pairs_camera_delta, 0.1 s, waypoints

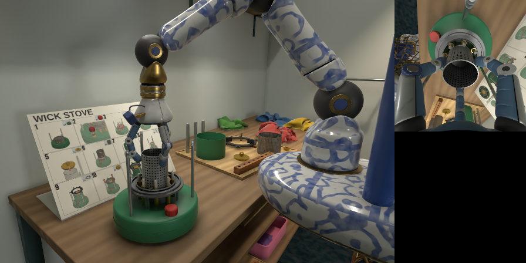R -107 63 615, -1 97 25, -60 -20 77, 63, tips 0 -39 146, 35 19 146, -34 19 146. Base. Camera 394, 1 -97 -25

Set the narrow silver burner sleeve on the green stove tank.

position x=+0 y=-2 z=-1 grip=+2 thumb thumb_x=+0 thumb_y=-1 thumb_z=+0 index index_x=+1 index_y=+0 index_z=+0 middle middle_x=+0 middle_y=+0 middle_z=+1 | base forward=+0 left=+0 turn_left=+0.0
